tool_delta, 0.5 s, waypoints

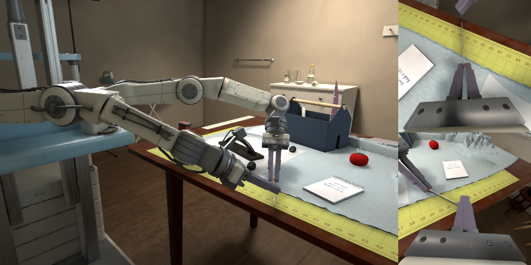R 185 303 576, 86 49 15, 18 0 -98, 0. L 224 338 711, -16 78 -61, -97 0 24, 7. Camera 361, 0 27 96, 100 0 0

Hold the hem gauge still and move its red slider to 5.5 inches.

R504500491500500500530 L502500498500500500523
